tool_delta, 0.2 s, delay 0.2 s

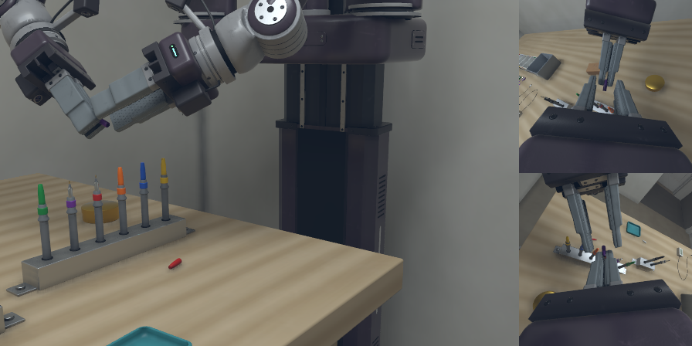R -209 89 678, 57 63 -53, -25 -48 -84, 6. L -178 76 675, -89 45 1, 25 47 85, 34. Camera 251, 0 22 98, 100 1 0

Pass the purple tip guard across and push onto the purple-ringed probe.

R495505509509499473494 L483500480500489485500
